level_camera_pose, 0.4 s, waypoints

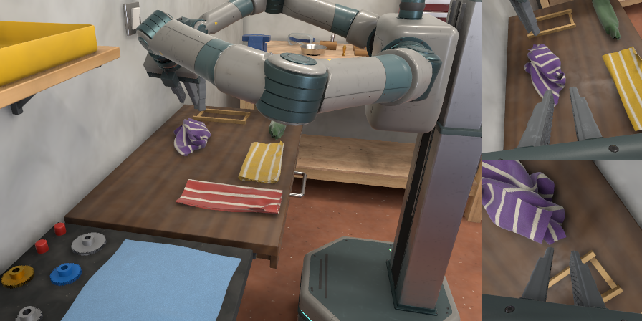R -144 454 1342, 1 99 -11, -51 9 85, 26. L -136 318 1010, 12 74 66, 96 7 -26, 26. Base. Camera 1333, 0 45 89, 100 -1 0
R464614586501599489449509585026 L466580502512574566596507474026 B500500500

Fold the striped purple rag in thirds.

R458616581501600491454509588026 L466579499516567572598500479026 B500501500
